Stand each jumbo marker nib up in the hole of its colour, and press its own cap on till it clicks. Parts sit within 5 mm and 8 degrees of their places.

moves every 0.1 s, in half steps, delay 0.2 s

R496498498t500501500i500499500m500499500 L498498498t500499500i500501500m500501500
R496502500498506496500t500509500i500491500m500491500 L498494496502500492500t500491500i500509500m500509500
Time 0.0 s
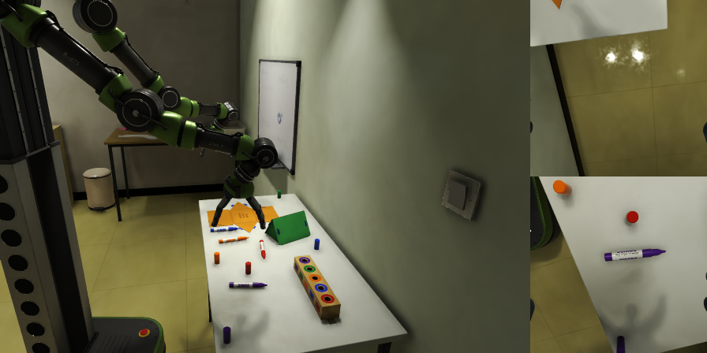C520 R483618474500600500600500502126t500425646i512574647m488574647e420532463 L439618659500600500400500498126t500575645i512426647m488426647e394540603

R496506504496516490500t500512500i500488500m500488500 L498490494503498482500t500488500i500512500m500512500
R493514512489536482500t500511500i500489500m500489500 L500482490508496464500t500489500i500511500m500511500
R485520521485556475500t500510499i500490499m500490499 L500474488514492443500t500489500i500511500m500511500
R471518527485574471500t500511500i500489500m500489500 L501464482523486429500t500489500i500511500m500511500
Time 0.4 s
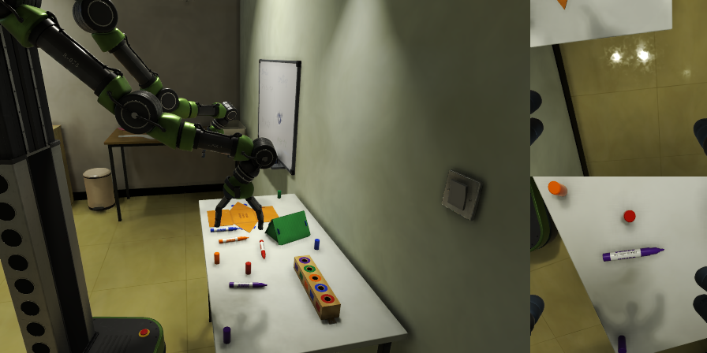C520 R483619475504600497600496494109t500436646i512562647m488562647e417535463 L440617659508600501400508497109t500564646i512437647m488437647e390544600

R453512532487584471500t500511500i500489500m500489500 L503458478531478423500t500489500i500511500m500511500
R433502537493592476500t500512500i500488500m500488500 L507450472535464426500t500489500i500511500m500511500
R415492538497594482500t500511500i500489500m500489500 L509446468533448435500t500489500i500511500m500511500
R398482540503596488500t500511500i500489500m500489500 L513446465524434447500t500489500i500511500m500511500
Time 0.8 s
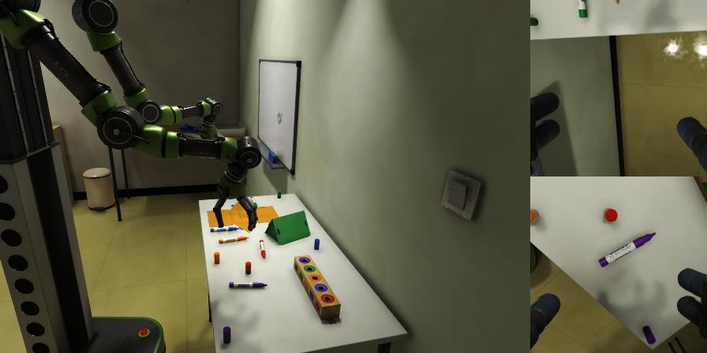C520 R478621480515598485587479455083t500449646i512549647m488549647e401547464 L442611656544588518411546491084t500551646i512450647m488450647e372556586

R382472545510596494500t500511500i500488500m500488500 L513446465510422460500t500489500i500511500m500511500
R368460550516596501500t500512500i500488500m500488500 L513450465495418472500t500489500i500512500m500512500
R356448554520594509500t500512500i500488500m500488500 L509452468479414479500t500488500i500512500m500512500
R348436554525588515500t500512500i500488500m500488500 L509456470467416481500t500488500i500512500m500512500
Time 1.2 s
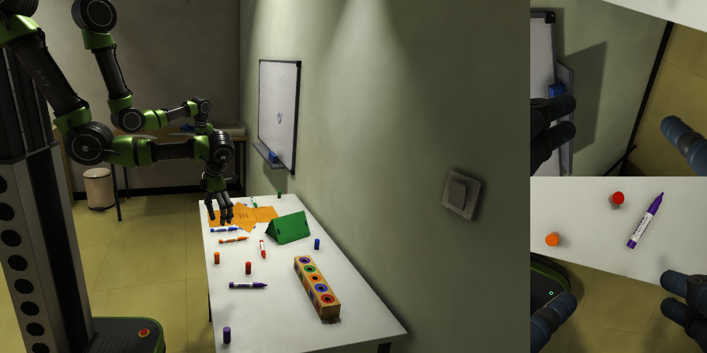C520 R461618487511597481551478417056t500463646i512536647m488536647e380556461 L444603652551573545434567466058t500538646i512463647m488463647e363559575

R348430554529580521500t500504499i500497499m500497499 L507458472459418482500t500498499i500501499m500501499
R366432548527566521500t500514496i500489497m500489497 L505460474455422482500t500490497i500508498m500508498
R393442536523548519500t500503499i500498499m500498499 L503462474451424480500t500495500i500505500m500505500
R429460523515530513500t500512497i500490498m500490498 L503464474449426476500t500496500i500504500m500504500
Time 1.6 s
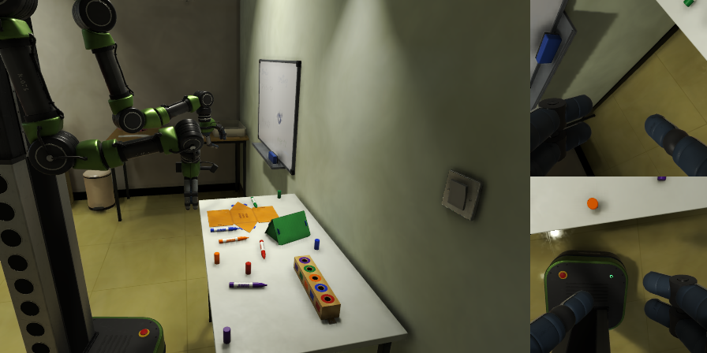C520 R438607496496600493510493401035t500474645i512526646m488526646e360560456 L445596648537578551465562430040t500529645i512472646m488472646e366559577

R462478512508516508500t500498502i500500502m500500502 L503466474447428474500t500501501i500500501m500500501
Rt500506499i500496500m500496500 L503466474447428470500t500489497i500508498m500508498
R494498500502502502500t500514495i500489497m500489497 L503466476449428468500t500499500i500501500m500501500
Rt500497501i500501500m500502500 L501464476450428464500t500492498i500506499m500506499
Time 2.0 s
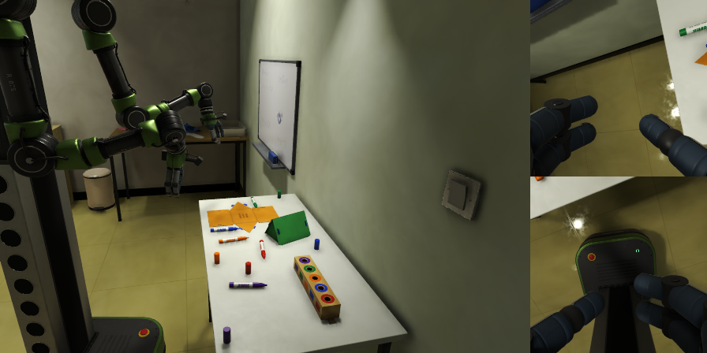C520 R429602500490600500497500400024t500480644i512521646m488521646e353561454 L446591643529587541506541409030t500523645i512476646m488476646e367558580

L499466474452428462500t500505502i500498501m500498501
L499464474456428460500t500504501
R498498496i500504501m500503501 L499464472458428460500
Ri500502501m500501501 L501462472462426460500
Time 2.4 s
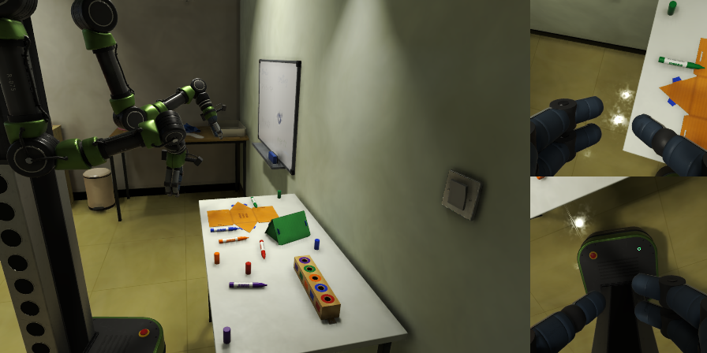C520 R429603500490599501497500400025t500478645i512521646m488521646e353561454 L447586640533590530548511413026t500522645i512479646m488479646e363559578

L503462470464424459500
L503460468466422461500
L505458468470420463500
L505456468473418467500
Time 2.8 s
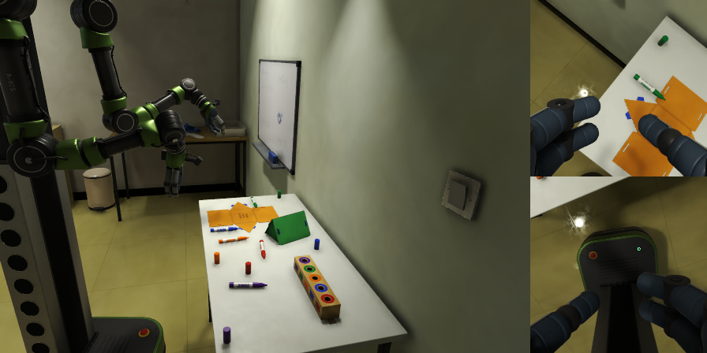C520 R429602499490599501497500400028t500477645i512523647m488523647e353561454 L447580635540588527578482440029t500524645i512478646m488478646e356560570

L505456468477418471500
L507458470479426475500
L507464476485442479500
L505474484491462484500
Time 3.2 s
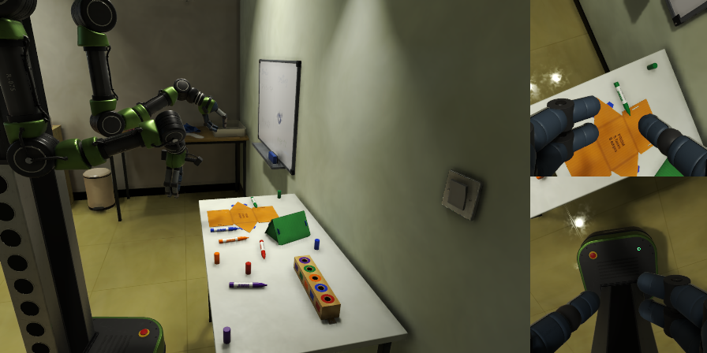C520 R429602499490599501497500400028t500477645i512523647m488523647e353561454 L448574631541585533591463483029t500524645i512478646m488478646e348561562

L502486492496480492500
hold
L498496498
hold
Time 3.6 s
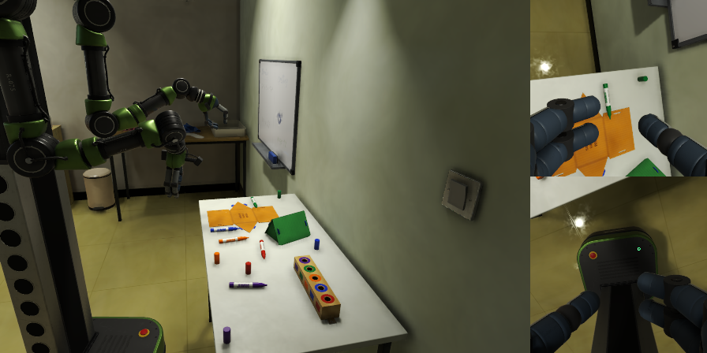C520 R429602499490599501497500400028t500477645i512523647m488523647e353561454 L449571629540584536590457500029t500524645i512478646m488478646e345561560

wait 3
R496500498 L496498498
L494498498
R496498498
hold
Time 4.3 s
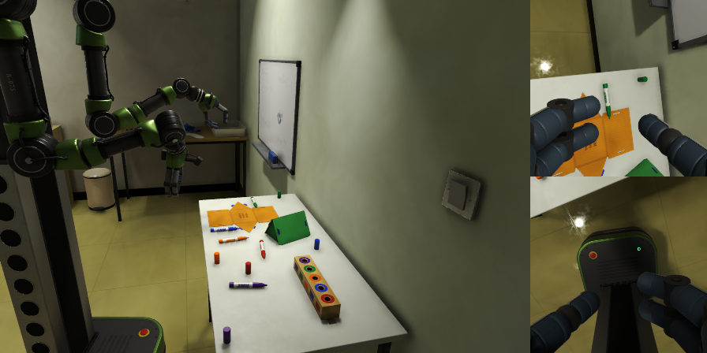C520 R429603499490599501497500400028t500477645i512523647m488523647e353561454 L449570629540584536590457500029t500524645i512478646m488478646e345561560

hold
hold
B501501501
B506505504
B516512511
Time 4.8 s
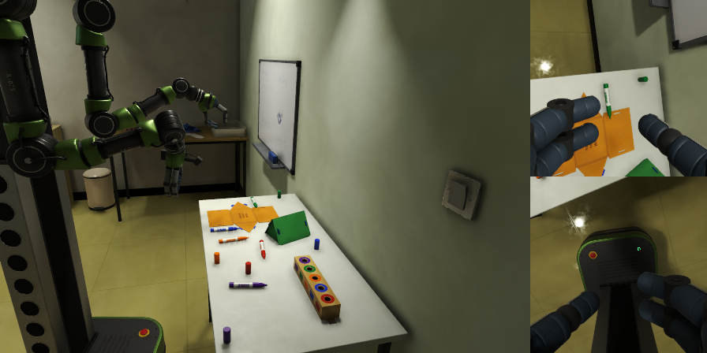C520 R428602499490599501497500400028t500477645i512523647m488523647e353561454 L449570629540584536590457500029t500524645i512478646m488478646e345561560

B528520519
B538528526
B544534530
L510508510 B549538533
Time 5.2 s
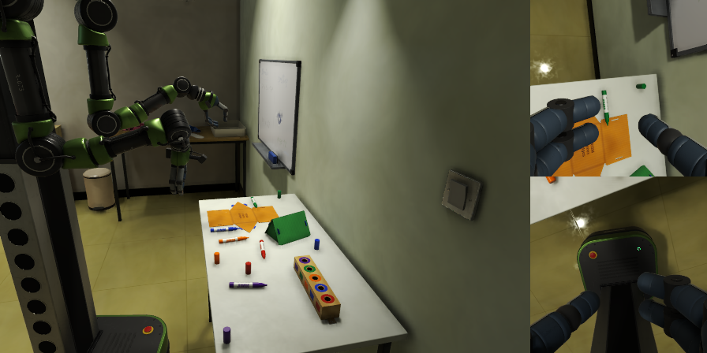C520 R435602508490600501501501400028t500477645i512523647m488523647e366561463 L450569638539584538590456503029t500524645i512478646m488478646e353561569

B550539535
B549538535
B545535533
B540530528
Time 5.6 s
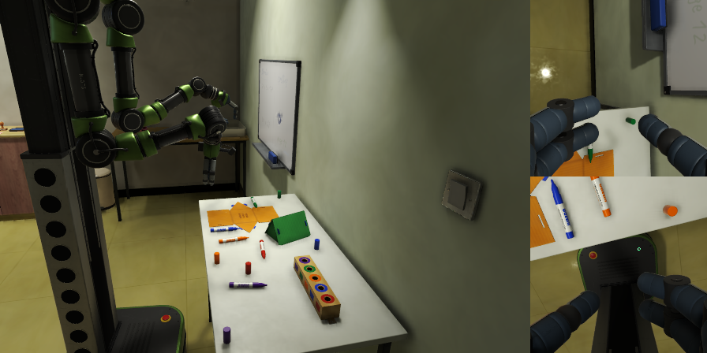C520 R457603537489599499511500401028t500477645i512523647m488523647e390561484 L459571668534584541590457512029t500524645i512478646m488478646e367561588

B532524522
B522516515
B511508508
hold
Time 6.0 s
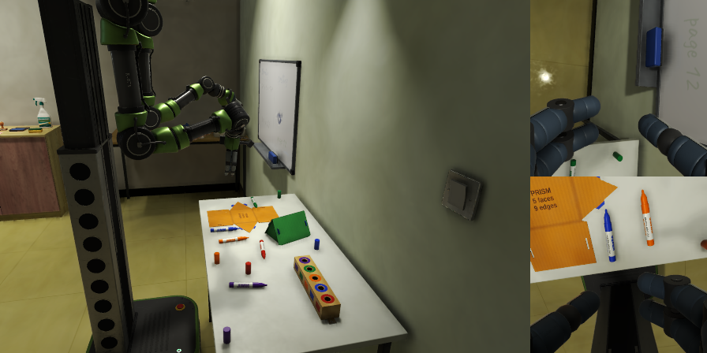C520 R468602557490599498518500402028t500477645i512523647m488523647e403561496 L461571688532584543588457519029t500524645i512478646m488478646e374560598

hold
hold
hold
hold
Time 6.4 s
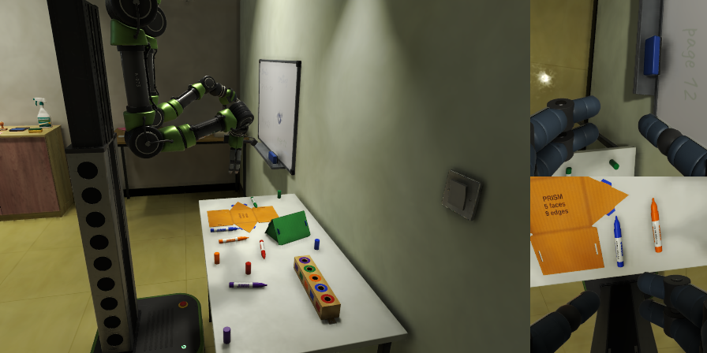C520 R469602560490599498519500402028t500477645i512523647m488523647e406561499 L461570690531584544588457520029t500524645i512478646m488478646e375560601

hold
hold
hold
hold
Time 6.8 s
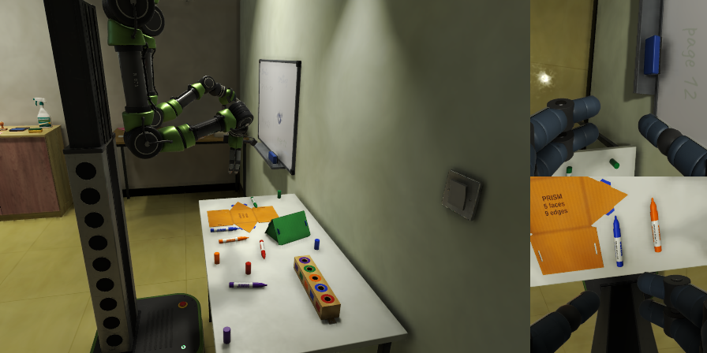C520 R470602561490599498519500402028t500477645i512523647m488523647e407561500 L462571691531584544588457520029t500524645i512478646m488478646e375561602

hold
hold
hold
hold
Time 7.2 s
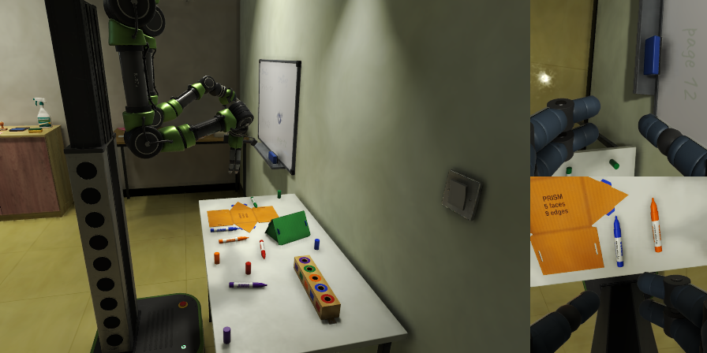C520 R470602560490599498519500402028t500477645i512523647m488523647e406561499 L461570691531584544588457520029t500524645i512478646m488478646e375561601

R498500500 L498500500
R496506499e500508500 L496506497e500508500
R496518497e500518500 L496516497e500518500
R496532497e500534500 L496530497e500534500
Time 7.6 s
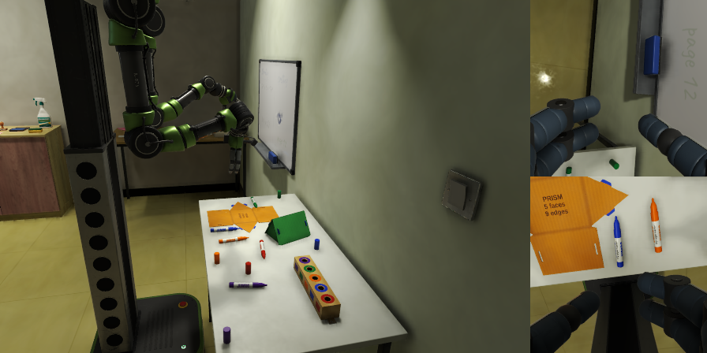C520 R470602560490599498519500402028t500477645i512523647m488523647e406561499 L462571691531584544588457520029t500524645i512478646m488478646e375561601

R498546498e500546500 L498544498e500546500
R500558498e500554500 L498558500e498554500
R500568500e500556500 L498568500e498556498
R498566500e500556500 L498566500e498556498
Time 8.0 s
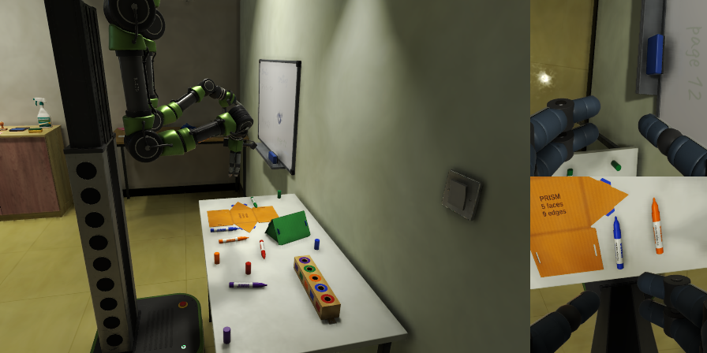C520 R470608560490599498519500402028t500477645i512523647m488523647e406567499 L461576691531584544588457520029t500524645i512478646m488478646e375567601

R496560499e498556500 L498560498e498556498
R496556497e500556500 L498556498e500556500
R498552498e500556500 L498552498e500556500
R500554498e502556500 L498554498e500556500
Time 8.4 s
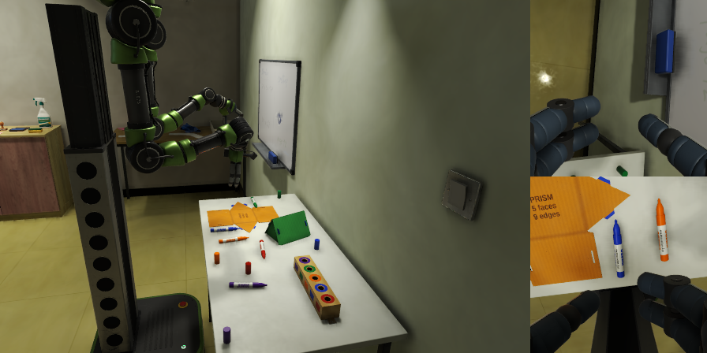C520 R470617560490599498519500402028t500477645i512523647m488523647e406574499 L461585691531584544588457520029t500524645i512478646m488478646e375573601

R500552500e502556500 L498552498e502556502
R498554500e502556500 L498554500e500556500
R498554500e500556500 L498554500e500556500
R498554498e500556500 L498554500e500556500
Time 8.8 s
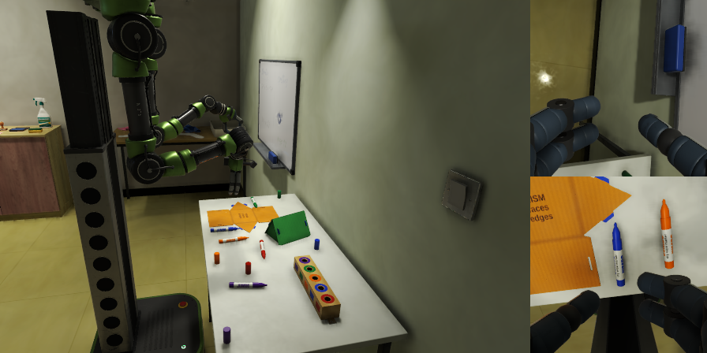C520 R470627560490599498519500402028t500477645i512523647m488523647e406585499 L461595691531584544588457520029t500524645i512478646m488478646e375585601

R498554498e500556500 L498554498e500556500
R498556498e500556500 L498554498e500556500
R498556498e500556500 L498554498e500556500
R498554500e500556500 L498552498e502556500
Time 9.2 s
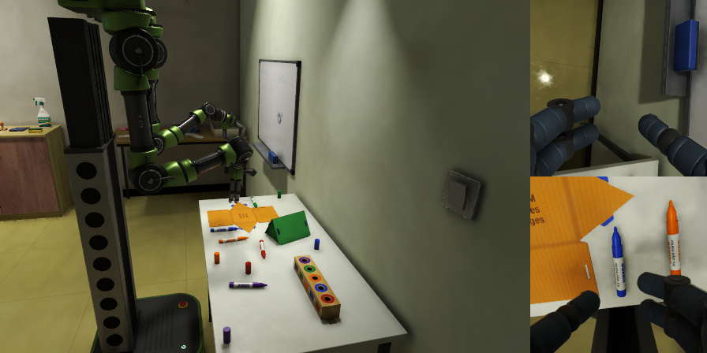C520 R470636560490599498519500402028t500477645i512523647m488523647e406594499 L461604691531584544588457520029t500524645i512478646m488478646e375593601

R498554500e500556500 L498554500e500556500
R498550500e502556500 L498550500e502556502
R498544498e502556500 L498544500e503556505
R498530498e502546502 L498530498e503546505
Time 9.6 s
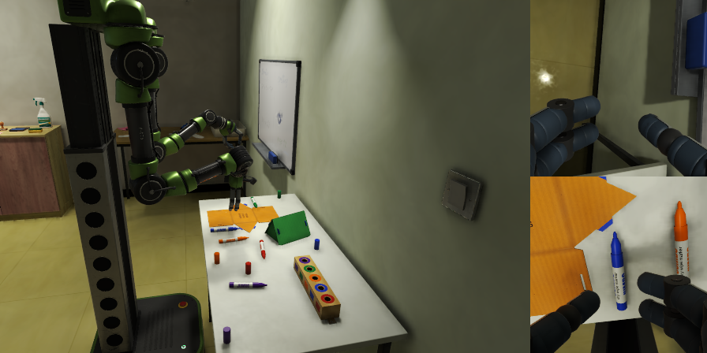C520 R470645560490599498519500402028t500477645i512523647m488523647e406603499 L461613691531584544588457520029t500524645i512478646m488478646e375602601

L498516498
R498506500
hold
R498502500
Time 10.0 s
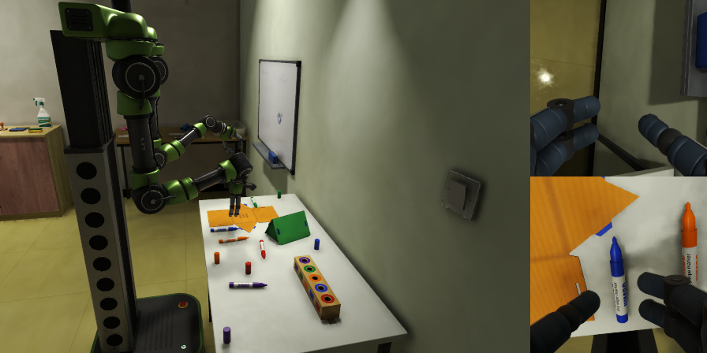C520 R470649560490599498519500402028t500477645i512523647m488523647e406608499 L461618691531584544588457520029t500524645i512478646m488478646e375608601

hold
hold
R498504498
R492518497
R484534497
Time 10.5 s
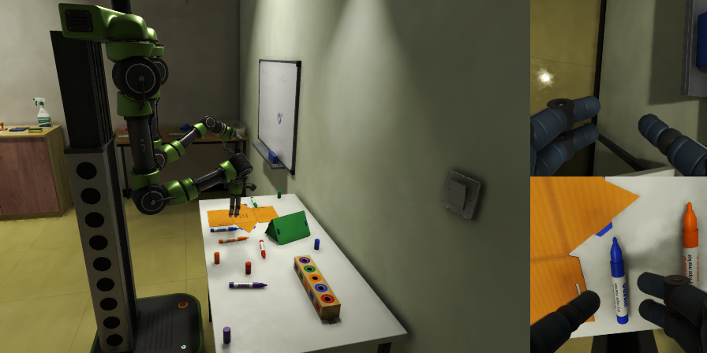C520 R470650560490599498519500402028t500477645i512523647m488523647e406608499 L461618691531584544588457520029t500524645i512478646m488478646e375608601

R474554495
R472564495
R472568495
R478568496
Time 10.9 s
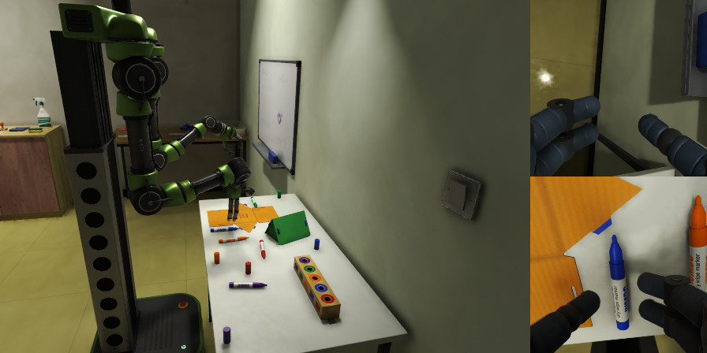C520 R467657560490599498519500402028t500477645i512523647m488523647e404608498 L461618691531584544588457520029t500524645i512478646m488478646e375608601

R486560497
R492550499
R496534497
hold
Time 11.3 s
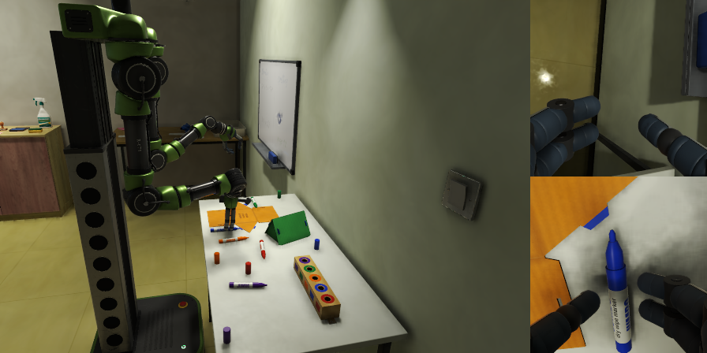C520 R465667560490599498519500402028t500477645i512523647m488523647e401608496 L461618691531584544588457520029t500524645i512478646m488478646e375608601

hold
hold
hold
hold
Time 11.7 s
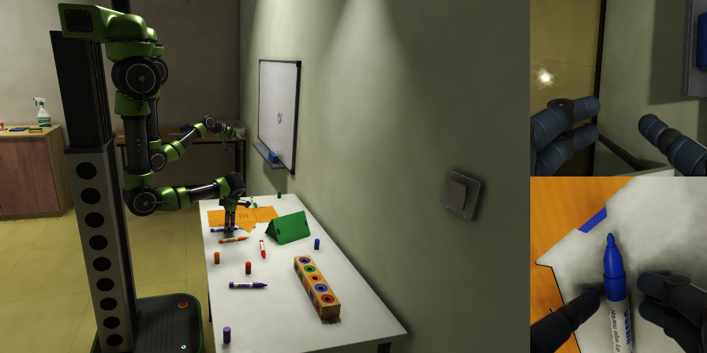C520 R465669559490599498519500402028t500477645i512522646m488523647e401608496 L461618691531584544588457520029t500524645i512478646m488478646e375608601

Rt500504500i500496501m500495500
hold
Rt500504500m500495500
Rt500504500i500495500m500495500
Rt500504500i500495500m500495500
Rt500504500i500495500m500495500
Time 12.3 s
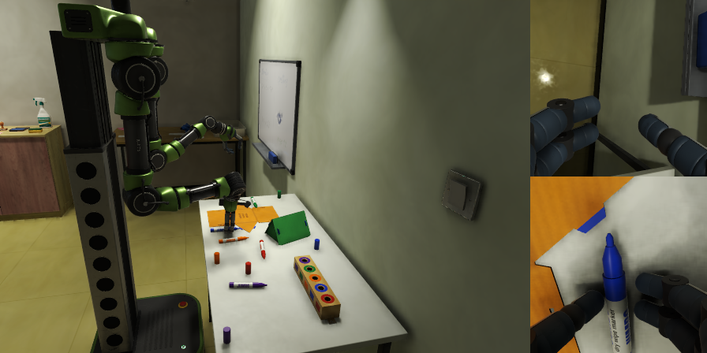C520 R465669559490600498519500402022t500481645i512521647m488518647e401608496 L461618691531584544588457520029t500524645i512478646m488478646e375608601

Rt500504500i500495500m500495500
Rt500499500i500495500m500499500
Rt500499500i500495500
Ri500495500
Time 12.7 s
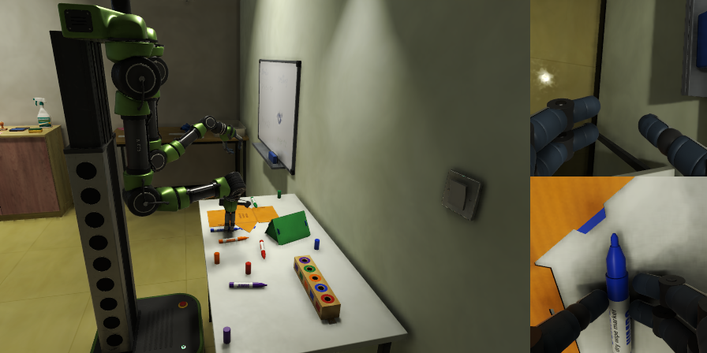C520 R465669559490600498519500402015t500484646i512518647m488514647e401608496 L461618691531584544588457520029t500524645i512478646m488478646e375608601

hold
Ri500496500
Ri500496500
Ri500495500
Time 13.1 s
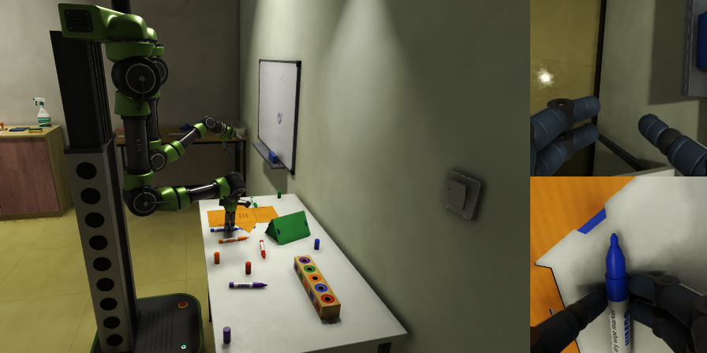C520 R465669559490600498519500402014t500483646i512515646m488514647e401608496 L461618691531584544588457520029t500524645i512478646m488478646e375608601

Rt500507498i500496499m500494498
Rt500514494i500491496m500488495
Rt500520491i500487494m500484493
Rt500518492i500487495
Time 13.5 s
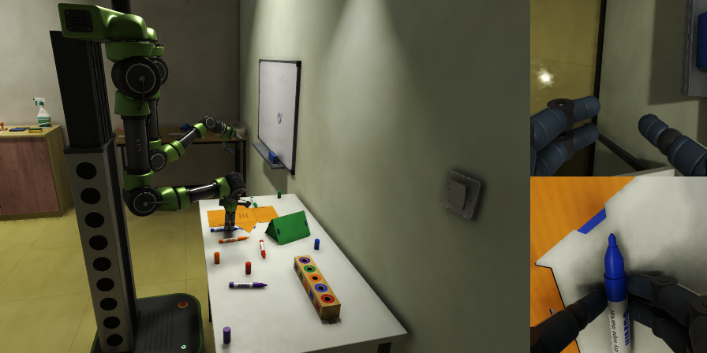C520 R465669559490600498519500402012t500484645i512514646m488513647e401608496 L461618691531584544588457520029t500524645i512478646m488478646e375608601

R498492500500500500500
R499472496501500496500
R509446483502500490500
R526418460504500480500
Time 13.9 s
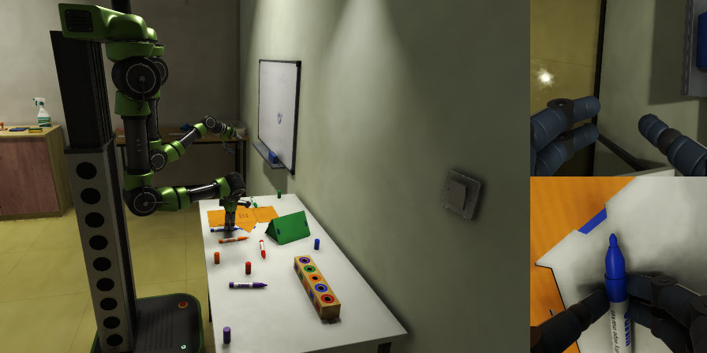C520 R465669559490599498519500402010t500486644i512513646m488512646e401608496 L461618691531584544588457520029t500524645i512478646m488478646e375608601

R545402433503500470500
R561396412505502462500
R574400398506502458500
R580406387504502456500
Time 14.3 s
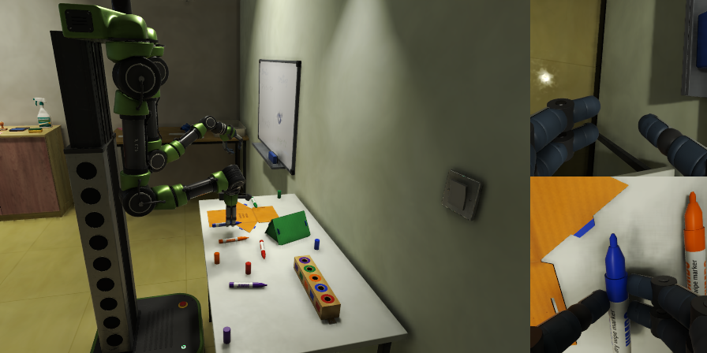C520 R469656553501600500519500402010t500486644i512513646m488512646e396608494 L461618691531584544588457520029t500524645i512478646m488478646e375608601

R587416380505502452500
R588430374505502448500
R593446371506502446500
R596464365504502444500
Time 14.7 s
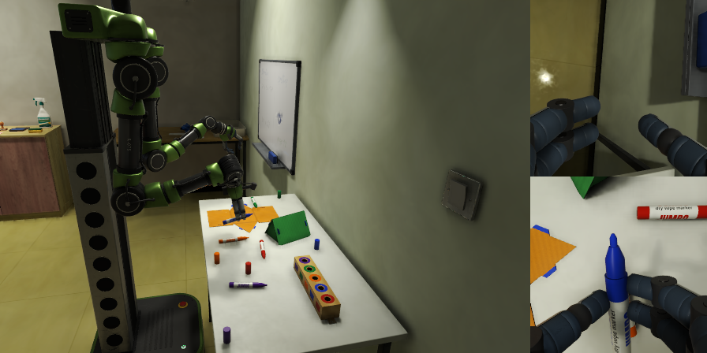C520 R483642536525597504518499402010t500486644i512513646m488512646e390607496 L461618691531584544588457520029t500524645i512478646m488478646e375608601

R598478364505502442500
R601492362505502440500
R601500360507502440500
R601504360507502440500
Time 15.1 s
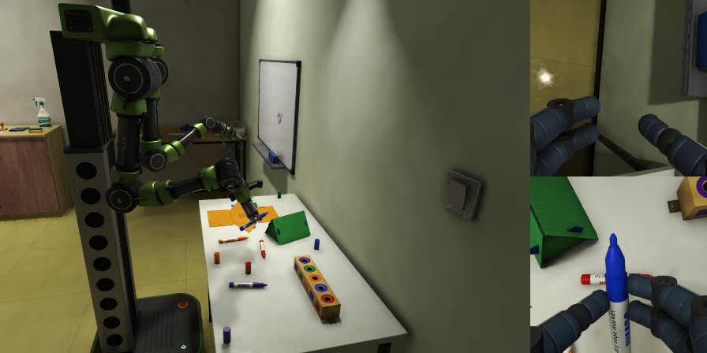C520 R499636515553585507517498401010t500486644i512513646m488512646e389607501 L461618691531584544588457520029t500524645i512478646m488478646e375608601

R601506358507502440500
R603508358505504440500
R603508358507504440500
R601510360507504440500
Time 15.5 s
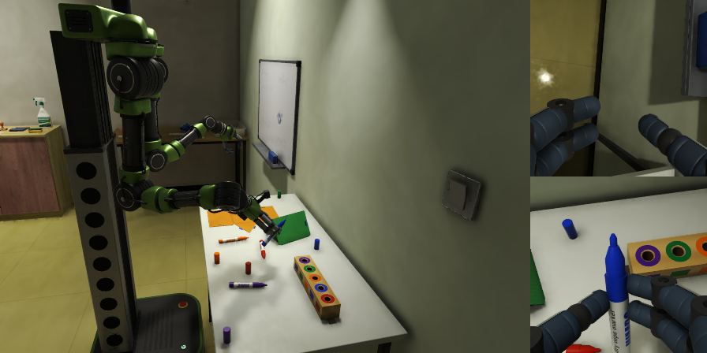C520 R516636494577563510516497401010t500486644i512513646m488512646e398608503 L461618691531584544588457520029t500524645i512478646m488478646e375608601

R601510362507504440500
R598510364507504440500
R588508378505504448500
R569506401504504458500
